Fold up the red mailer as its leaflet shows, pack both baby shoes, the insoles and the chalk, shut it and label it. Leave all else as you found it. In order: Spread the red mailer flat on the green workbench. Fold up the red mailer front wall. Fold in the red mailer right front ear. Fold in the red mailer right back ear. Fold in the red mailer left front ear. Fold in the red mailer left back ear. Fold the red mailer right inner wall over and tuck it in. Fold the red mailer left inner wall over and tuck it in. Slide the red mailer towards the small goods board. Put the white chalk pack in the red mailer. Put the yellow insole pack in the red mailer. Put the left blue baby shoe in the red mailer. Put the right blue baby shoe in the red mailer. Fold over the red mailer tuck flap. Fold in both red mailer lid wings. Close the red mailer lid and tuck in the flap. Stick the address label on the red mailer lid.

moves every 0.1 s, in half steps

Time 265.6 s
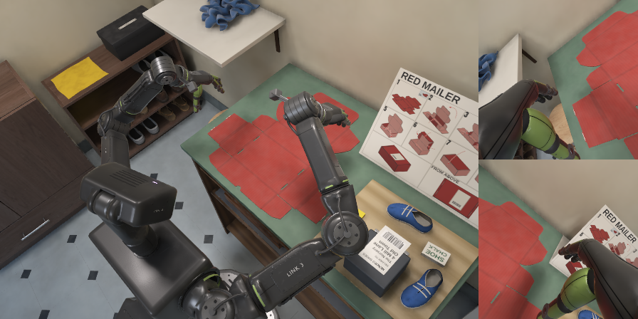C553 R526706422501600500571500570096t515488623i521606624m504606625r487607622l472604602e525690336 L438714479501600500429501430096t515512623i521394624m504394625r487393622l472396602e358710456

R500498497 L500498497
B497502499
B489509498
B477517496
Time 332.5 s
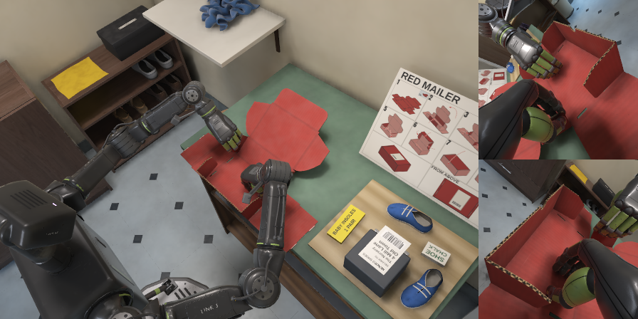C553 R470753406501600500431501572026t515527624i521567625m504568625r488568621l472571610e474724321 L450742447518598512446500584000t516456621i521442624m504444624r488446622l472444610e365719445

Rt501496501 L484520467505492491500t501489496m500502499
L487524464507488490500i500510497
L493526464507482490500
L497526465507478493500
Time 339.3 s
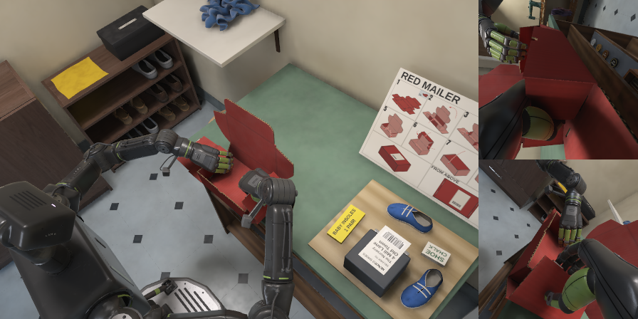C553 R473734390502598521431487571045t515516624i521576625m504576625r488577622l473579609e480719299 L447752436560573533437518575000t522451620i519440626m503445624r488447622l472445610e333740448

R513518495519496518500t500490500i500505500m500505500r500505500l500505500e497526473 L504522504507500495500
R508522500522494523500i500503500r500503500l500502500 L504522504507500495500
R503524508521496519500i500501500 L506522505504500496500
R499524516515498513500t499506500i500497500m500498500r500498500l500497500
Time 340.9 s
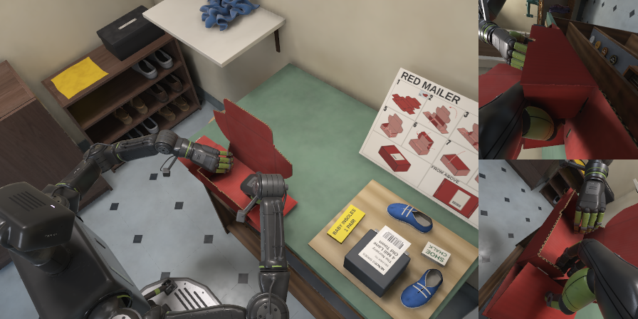C553 R474747394516598507432506573032t515521624i520566624m504571625r488571622l473573609e479719305 L447752436560572536436516575000t521452620i519440626m503445624r488448622l472447609e333740448

Rt501507500i500501501m500497500r500495500l500495500 L504522501
Rt500505500i500496500m500494500
Rt500506499
Rt501509498i500494499m500495499
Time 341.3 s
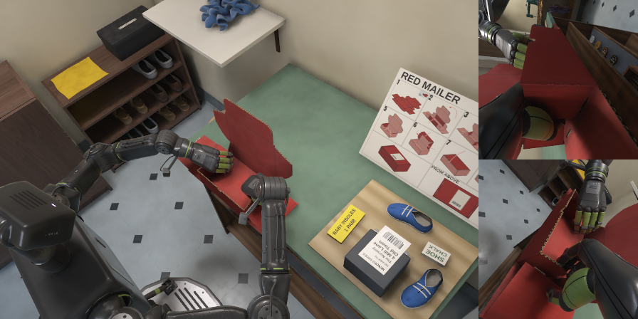C553 R474748394515599509432504573025t515525623i520564624m504566625r488566622l473568609e479720303 L447752436560572536436516575000t521452620i519440626m503445624r488448622l472447609e333740448

Rt501509498i500495499m500496499
Rt501509498i500495499
Rt501509498i500495499m500496500r500493500l500493500
Rt501508498i500495499r500492500l500492500
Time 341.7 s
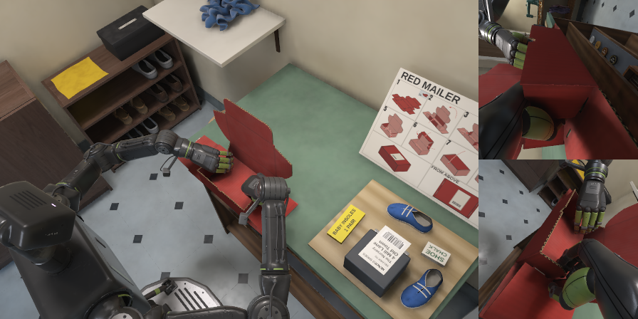C553 R474748394515599509432503573014t515532622i520559624m504562624r488565622l473566609e479720303 L447752436560572536436516575000t521452620i519440626m503445624r488448622l472447609e333740448

R501502499t501508498i500494499m500496500r500493500l500493500
R503502497503500500500t501509498i500494499m500496499r500496500l500496500
R506502497t501509498i500494499m500496499r500497500l500497500
R506502497503500500500t501510497i500493498m500496499r500497500l500497500
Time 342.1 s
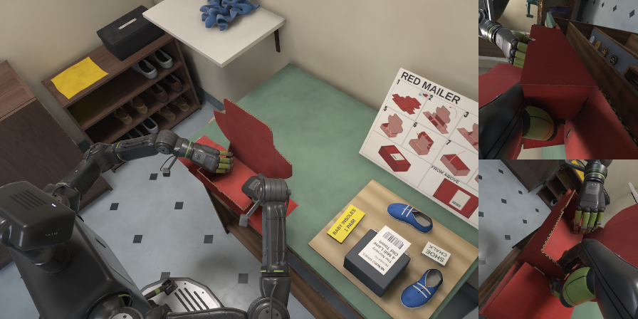C553 R474748394515598511432502573003t516539621i521556624m504557623r488557622l473558609e479721302 L447752436560572536436516575000t521452620i519440626m503445624r488448622l472447609e333740448

R507502495t501510497i500491497m500495499r500496500l500497500
R507504495501500501500t501510497i499490497r500496498l500497500
R508506494501500501500t501510497i499489497m500495499r500495498l500497500
R508506494503500500500t502512495i499488496m500494498l500497500
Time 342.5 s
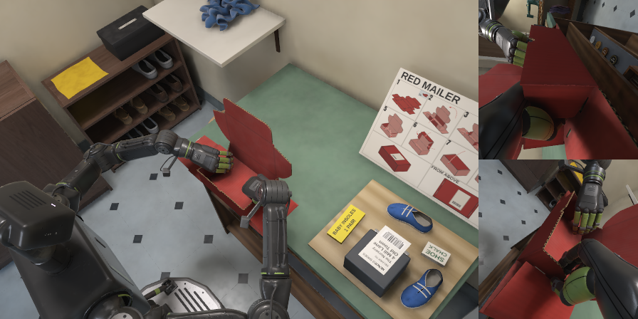C553 R475747393514598513431501573000t515541620i520555625m504555624r487555622l473555610e479721301 L447752436560572535436517575000t521451620i519440626m503445624r488448622l472447609e333740448

R508508494t502514495i500487495m501493498l500498499
Rt502515494i500486495m501493498l500497499
Rt502517493i499485494m501492497l501497499
Rt503518492i498484493m500492497r501495498l501498499
Rt503520492i498483493m500491497l501498499
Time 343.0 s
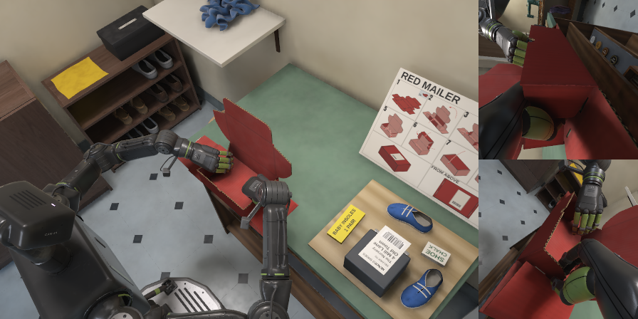C553 R475747393515598514431500572000t515542621i520554625m504554624r487555622l472555610e479721300 L447752436560572535436517575000t521451620i519440626m503445624r488448622l472447609e333740448

Rt503521491i500482493
Rt504522490i501481492m500491496
Rt505523488i502480491
hold
Rt505524487m501491495
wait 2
R510508498t502513495i501489496m501495498r500498499l501499500
R510504498t500500501i500499500m500500501r500501500l500501500
R510502498t500498500i500502500m500502500r500502500l500502500
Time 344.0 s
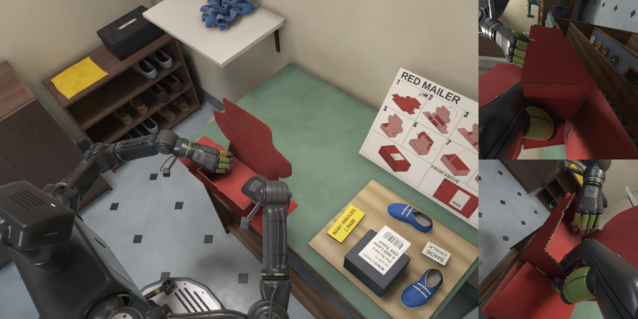C553 R474747393514598513431500572000t514542621i518555626m503553625r487555622l472555609e479721300 L447752436560571535436517575000t521451620i519440626m503445624r488448622l472447609e333740448

R510500498t500499500i500500499m500501500r500501500l500501500
R510494498t500498499i500501499m500502499r500502500l500502500
R507484498500502500500t500499500m500500499r500501500l500501500
R506468500t500489502i500509500m500509500r500509499l500512500
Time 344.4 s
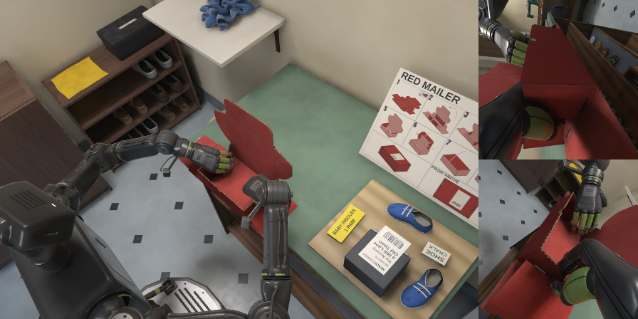C553 R475745392515598513431500573002t514539621i518557625m503556625r487558622l472557609e479720300 L447752436560572535436517575000t521452620i519440626m503445624r488447622l472446609e333740448

R501458501t501486502i501509500m500510500l500508500e503474506 Li501521492r500505498
R500454500t501482502i502509500m500510500r501509500l500507500
R501454499t501484501i502505500m501506500r501505500l501506500
R501458499501500501500t501486501i502505500m501504500r500505500l501507500
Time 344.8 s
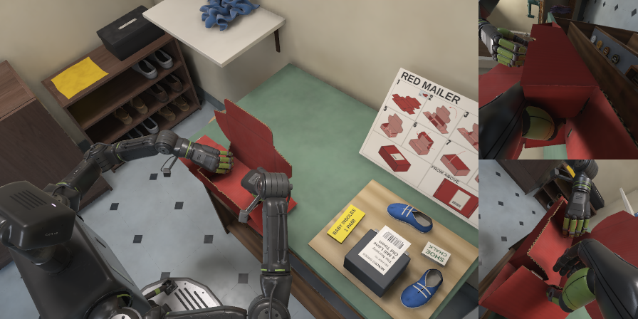C553 R476736392515598513432501573030t515521624i520567625m503567625r488568622l472567610e480715302 L448752436561571536436517575000t523452620i522440626m503445624r487449621l473447609e333740448

R503464497502500504500t500495500i501506500m500505500r500506500l500508500 Lr501502499
R503472494503500506500t500501500m500504500
R504476493505500507500t500501500i500505500m500505500r500505500l500505500
R505480491505500507500m500504500
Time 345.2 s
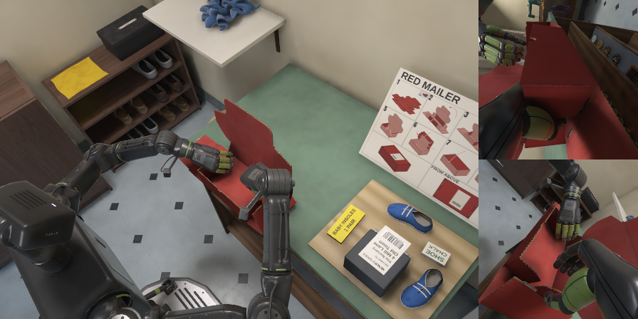C553 R476729391511598515432496573041t515517624i521573625m504573625r487574621l472575610e480713301 L448752436561570536436517575000t523452620i522440626m503445624r488449621l473446609e333740448

R507484490505500507500t500498500i500505500m500505500r500505500l500505500 Lr500504498
R505486488506500508500t500499500
R505488488506498511500t500498500i500505500m500505500r500505500l500505500
R505490488505498510500t500498500 Lr501502499
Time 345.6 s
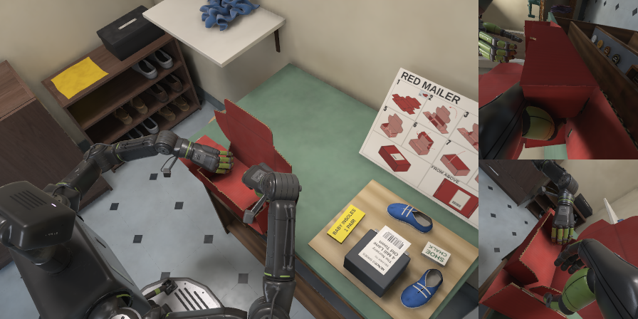C553 R477726389504598520432488572048t515515624i521578625m504578625r487579621l472581610e480714299 L448752436561570536436517575000t523452620i522440626m503445624r487449621l473446609e333740448

R506490487506500508500t500496500i500505500m500505500r500505500l500505500
R506488487506500508500
R507488490506500508500 Lr500504498
R504494496503500506500
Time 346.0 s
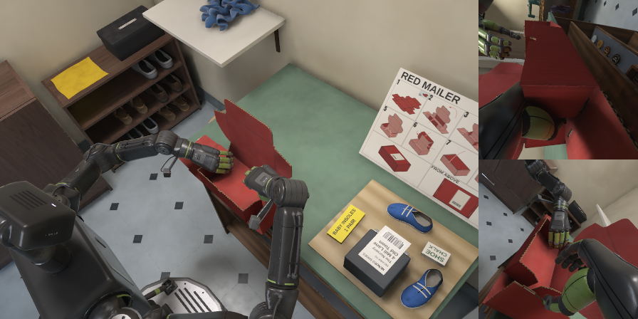C553 R478723386498597524433481571056t515511624i521583625m504583625r487583621l472586610e480715296 L448752436561570536436517575000t523452620i522440626m503445624r488449621l473446609e333740448

R501498499500500503500
hold
Lr501502499
Rt500497500i500503500m500503500r500503500l500503500
R501502499501500501500
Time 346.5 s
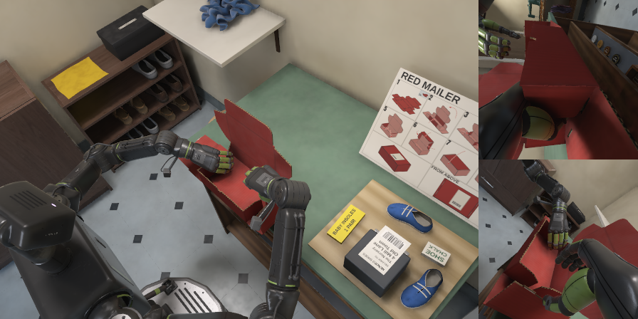C553 R478723386497597524433480571057t515511624i521584625m504583625r487584621l472587610e480715296 L448752436561570536436517575000t523452620i522440626m503445624r488449621l473446609e333740448

R503502494504500504500t500495500i500504500m500505500r500504500l500503499 Lr500504498
R505502491506500503500t500496500i500503500r500503500l500502499
R504502493506502503500t500495500i500504500m500505500r500504500l500504499
R504504493504502504500t500496500i500504500m500504500r500504500l499506498 Lr501502499
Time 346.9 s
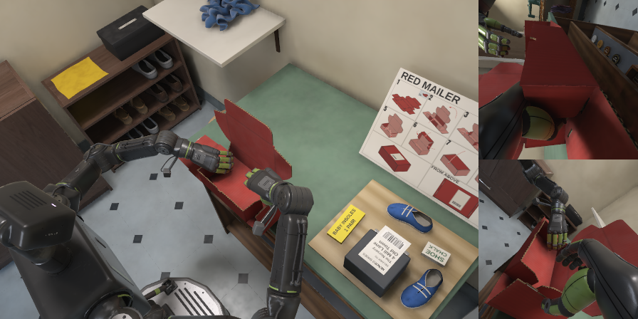C553 R478724385495596528434476571068t515506624i521588625m504588625r487589621l473588610e480717293 L448752436561570536436517575000t523452620i522440626m503445624r487449621l473446609e333740448

R504504493504500504500t500495500i500505500m500504500r500505500l499507498
R504502493506500503500t500495500i500504500m500504500r500504500l500506498
R504504493506500503500t500495500i500504500m500504500r500505500l500505498 Lr500504498
R504506493506500505500t500495500i500504500m500505500r500504500l500504498
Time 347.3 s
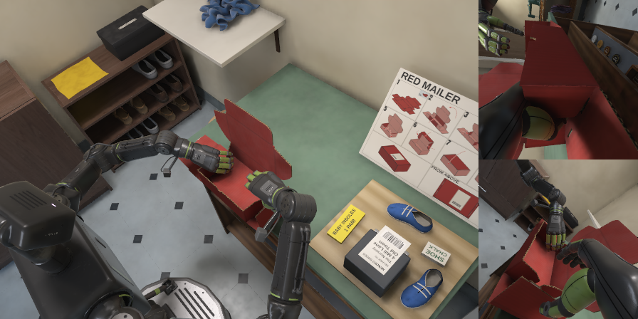C553 R479724383493594532434471570079t515500624i521594625m504594625r487594622l473595607e480719290 L448752436561570536436517575000t523452620i522440626m503445624r488449621l473446609e333740448

R504508493507500507500t500495500i500505500m500505500r500505500l500504498
R504512493507500507500t500496500i500505500m500505500r500504500l500504498 Lr501502499
R504514493507500507500t500496500i500505500m500505500r500505500l499505497
R505522494512498508500t500496500m500504500r500504500l499505498e495518479
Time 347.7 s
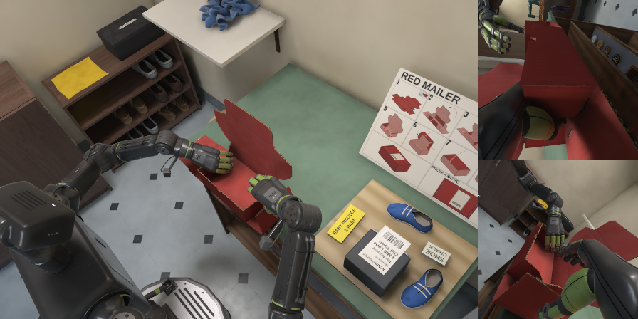C553 R479727381488592538436464568091t515494624i521600625m504600625r487600622l473598606e479723286 L448752436561570536436517575000t523452620i522440626m503445624r488449621l473446609e333740448

R505530494515498511500t500495499i500504499m500505500r500505500l499505497
R505536494516498515500r500504500l499505497 Lr500504498
R505542494518496516500t500497499i500504499m500504500r500504500l500504498
R503556497522494517500
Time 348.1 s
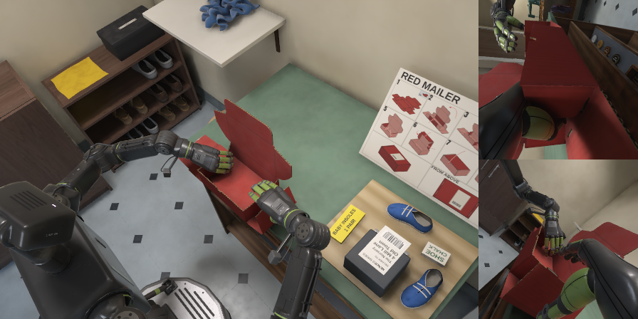C553 R480733380479586547439451562096t515489623i521604624m504605625r487605622l472603603e477730282 L448752436561570536436517575000t523452620i522440626m503445624r487449621l473446609e333740448

R497562503523496519500i500501500 Lr501503499
R488540513516496515500
R478510521509498508500
R480486522504498504500
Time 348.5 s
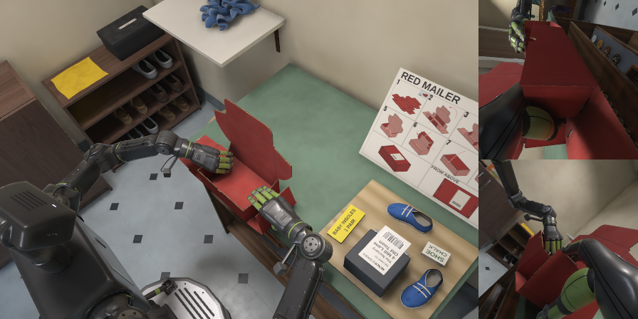C553 R477742383468575558444435552096t515488623i521606624m504606625r487607622l472605602e473739282 L448752436561570536436517575000t523452620i523440626m503445624r488449621l473446609e333740448

R484470518504498504500t500503501i500497501m500497500r500497500l500498501
R487466515507498507500e503494508
R488472513509498508500t500506502i500496501m500495500r500495500l500497502
R489480512507498507500t500508502m501500500r500494500l500496502
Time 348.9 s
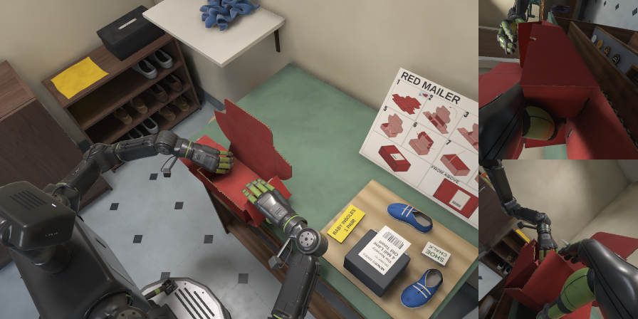C553 R474736386464570561446430548096t515489623i521603625m504603625r487603622l472603603e474739284 L448752436561570536436517575000t523452620i523440626m503445624r488449621l473446609e333740448

R492488509506500505500t500513503i500496501m500499500l500496502
R493494507t501523504i500491503m500497501
R495498506501500501500t501524503i500489503m500495501
R496500507t501529501i500487503m500493501
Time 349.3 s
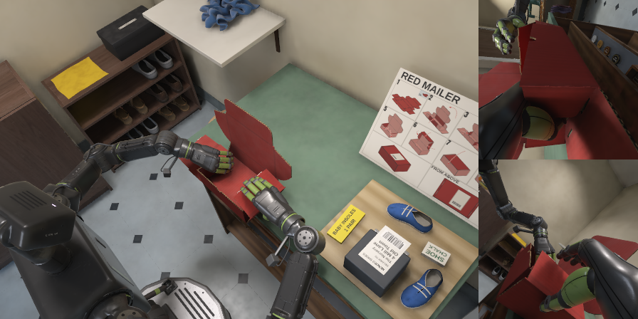C553 R472734387462568563448428546074t515507627i521594627m504600626r487599622l472599605e473740285 L448752436561570536436517575000t523452620i523440626m503445624r488449621l473446609e333740448

R496500507t501521499
R496500507t501508499i500497500m500498500r500499500l500499501
R496500507t500494499i500503499m500501500r500498500l500498501
R496500507499500499500t499485497i500500497m500489499r500487500l500488504
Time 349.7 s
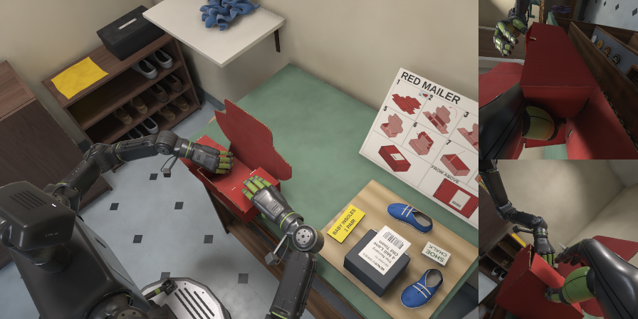C553 R472734388462567563448428545053t516523627i521586629m504596626r487598622l472599605e473740286 L448752436561570536436517575000t523452620i523440626m503445624r488449621l473446609e333740448

R496504507497500497500t499482496i500500497m500491499r500489500l500491504
R496504507496500496500t500484496r500493500
R495504506496502496500t500491499i500503499m500496500r500496500l500497501
R497504506496502496500t500503501i500500499m500499500r500495500l500494500
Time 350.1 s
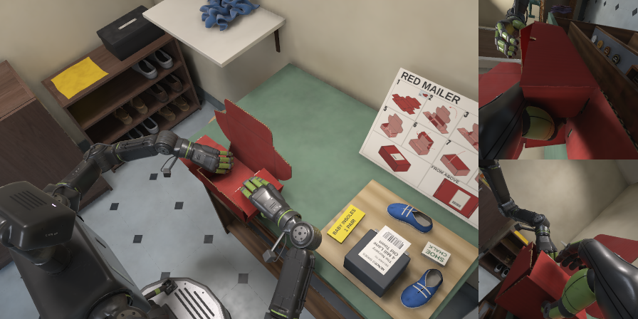C553 R470735390464570562446431548070t515501623i521587625m504587625r487587622l472589609e474739286 L448752436561570536436517575000t523452620i523440626m503445624r488449622l473446609e333740448

R497504506494500497500t501512502i500497500m500498500
R496504507496500496500
R496504507496500496500t500510500i500497500r500498500
Rt500507500i500497500m500498500r500497500l500499500
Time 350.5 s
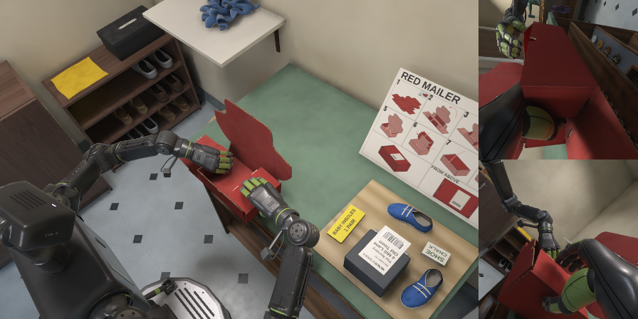C553 R470736390466573559444434550060t515509625i521584625m504585626r487583622l472584609e474738287 L448752436561570536436517575000t523452620i523440626m503445624r488449621l473446609e333740448

R499500501t500507500i500497500m500497500r500497500l500497500
Rt500507499i500496500m500496499r500496500l500496500
hold
Rt500499500i500501500m500499500r500503500l500503500
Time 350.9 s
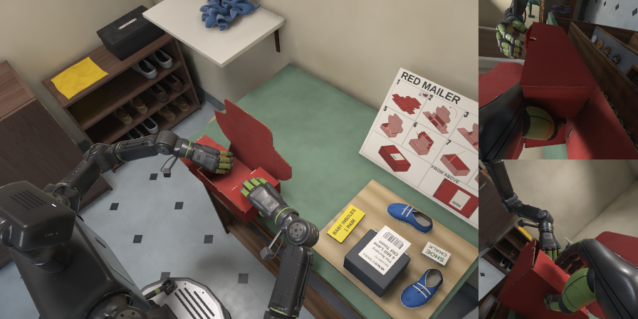C553 R470736390466574559444434550052t515514624i521580625m504581625r487579622l472580609e474738287 L448752436561570536436517575000t523452620i523440626m503445624r488449622l473446609e333740448

Ri500501500r500504500
Rt500497500
hold
hold
